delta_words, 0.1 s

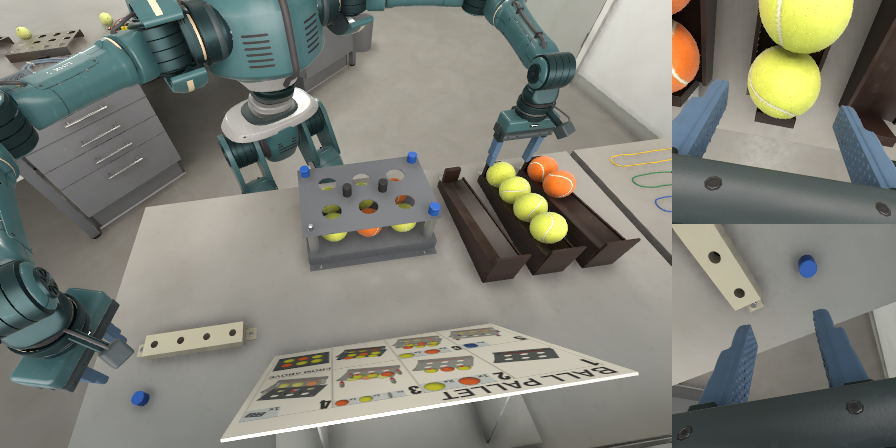R -365 471 134, -16 99 2, -9 0 -100, 44. L 387 524 595, 0 100 0, -99 -1 -13, 79. Base. Camera 626, -4 79 62, 100 6 0

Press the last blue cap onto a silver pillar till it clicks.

R left 12 down 44 near 22 ccw 2 L right 0 B500500500
